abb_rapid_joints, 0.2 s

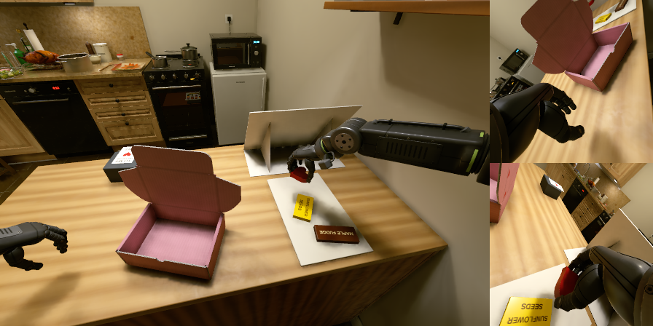R joints 109 52 -118 96 98 -38 2, 579 -203 984, 1 0 -100, 78 63 0, 47, tips 12 5 105, 18 64 105, 3 65 105, -11 65 102, -23 60 92. L joints 87 107 -94 120 104 -50 -28, 371 406 966, 0 -1 -100, -82 57 0, 30, tips 12 -18 104, 18 -61 106, 3 -61 105, -10 -61 103, -23 -63 91. Torso joints 714. Base. Head -4 39. Camera 138 -5 1396, 77 -5 -63, -7 -100 0
T_ROB_R: MoveAbsJ [108.7,51.7,-118.3,96.2,98.4,-38.3,2.1], vmax, fine, tool0;
T_ROB_R: g_MoveTo 47.0;
T_ROB_R: Set_thumb [12.1,4.7,104.8];
T_ROB_R: Set_index [17.6,63.7,105.3];
T_ROB_R: Set_middle [3.1,64.9,105.2];
T_ROB_R: Set_ring [-10.7,65.0,102.2];
T_ROB_R: Set_little [-23.5,60.3,91.5];
T_ROB_L: MoveAbsJ [86.9,106.8,-93.7,120.3,104.3,-49.8,-28.2], vmax, fine, tool0;
T_ROB_L: g_MoveTo 30.1;
T_ROB_L: Set_thumb [12.5,-18.0,104.2];
T_ROB_L: Set_index [17.9,-60.8,105.7];
T_ROB_L: Set_middle [3.3,-60.8,105.1];
T_ROB_L: Set_ring [-10.3,-61.2,102.5];
T_ROB_L: Set_little [-22.6,-63.1,91.5];
Set_torso [714.2];
Set_base [0.0,0.0,0.0];
Set_head [-3.8,39.0];

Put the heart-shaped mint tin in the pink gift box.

T_ROB_R: MoveAbsJ [110.5,53.1,-119.2,108.1,91.7,-37.8,9.8], vmax, fine, tool0;
T_ROB_R: g_MoveTo 32.3;
T_ROB_R: Set_thumb [12.8,28.9,102.6];
T_ROB_R: Set_index [17.3,49.9,102.4];
T_ROB_R: Set_middle [3.2,59.1,104.0];
T_ROB_R: Set_ring [-10.6,60.9,102.4];
T_ROB_R: Set_little [-23.4,60.2,91.5];
T_ROB_L: g_MoveTo 30.2;
T_ROB_L: Set_thumb [12.6,-17.8,104.2];
T_ROB_L: Set_index [17.9,-60.5,105.7];
T_ROB_L: Set_ring [-10.3,-61.3,102.5];
T_ROB_L: Set_little [-22.6,-63.2,91.5];
